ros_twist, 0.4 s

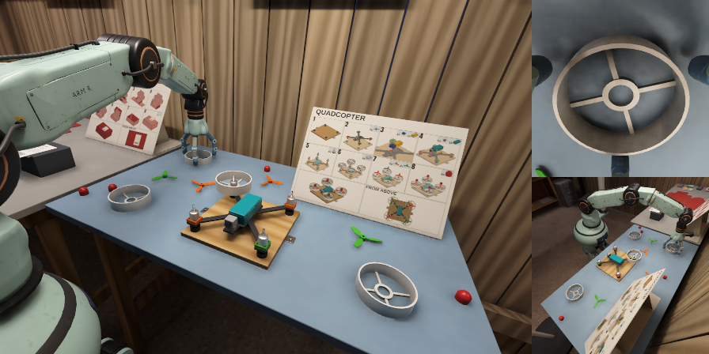R 643 176 27, 1 0 -100, -2 -100 0, 116, tips 0 -66 146, 57 33 147, -57 33 147. Base. Camera -109 -419 406, 83 33 -45, 40 -92 7

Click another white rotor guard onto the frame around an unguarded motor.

twist: {linear: {x: 0.000, y: 0.000, z: -0.005}, angular: {x: 0.00, y: 0.00, z: 0.00}}
gripper: {position: 0.114}
thumb: {thumb_x: 0.000, thumb_y: 0.008, thumb_z: 0.000}
index: {index_x: -0.005, index_y: -0.004, index_z: 0.000}
middle: {middle_x: 0.005, middle_y: -0.002, middle_z: 0.000}
cmd_vel: {linear: {x: 0.000, y: 0.000}, angular: {z: 0.000}}
